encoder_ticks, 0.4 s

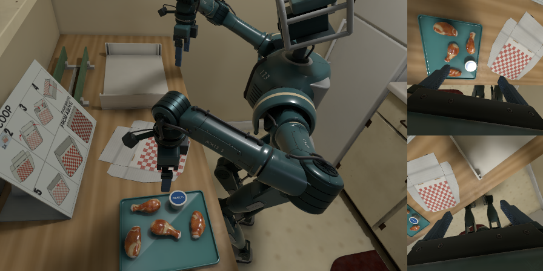R joints 107 14 -70 86 -74 114 -102, 416 -25 273, 0 0 -100, 0 -100 0, 110. L joints 20 108 -5 109 117 -93 33, 341 435 200, 7 -12 -99, 28 -95 14, 110. Torso joints 344. Base. Camera 225 865 737, 6 -73 -68, -98 -18 12
3263,2210,1248,3025,1207,3345,887,110,2275,3276,1987,3284,3374,994,2426,110,344,0,0,2048

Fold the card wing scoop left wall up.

3264,2209,1247,3024,1207,3346,887,110,2498,3196,1762,3278,3342,979,2425,110,343,0,0,2048
